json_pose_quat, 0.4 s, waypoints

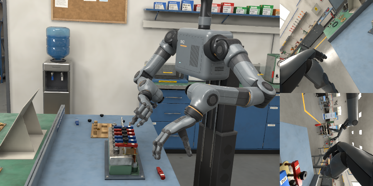R 498 166 255, 71 17 -68, -2 97 22, 14, tips 16 26 124, 25 67 125, 6 44 75, -13 40 67. L 542 541 268, 5 16 -99, -96 27 -1, 96, tips 17 13 122, 29 -106 123, 6 -107 125, -18 -107 121. Base. Camera 1129 1417 719, -44 -87 -23, -89 45 5
{"right": {"position": [0.498, 0.166, 0.255], "rotation": [0.384, 0.034, 0.916, 0.108], "gripper": 0.014, "thumb": [0.016, 0.026, 0.124], "index": [0.025, 0.067, 0.125], "middle": [0.006, 0.044, 0.075], "ring": [-0.013, 0.040, 0.067]}, "left": {"position": [0.542, 0.541, 0.268], "rotation": [0.070, -0.604, 0.792, 0.048], "gripper": 0.096, "thumb": [0.017, 0.013, 0.122], "index": [0.029, -0.106, 0.123], "middle": [0.006, -0.107, 0.125], "ring": [-0.018, -0.107, 0.121]}, "base": [0.000, 0.000, 0.000]}

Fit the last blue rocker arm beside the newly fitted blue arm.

{"right": {"position": [0.619, -0.017, 0.215], "rotation": [0.367, 0.186, 0.912, 0.005], "index": [0.025, 0.068, 0.125], "middle": [0.006, 0.044, 0.074], "ring": [-0.013, 0.041, 0.066]}, "left": {"position": [0.541, 0.540, 0.268], "rotation": [0.070, -0.604, 0.792, 0.049]}}
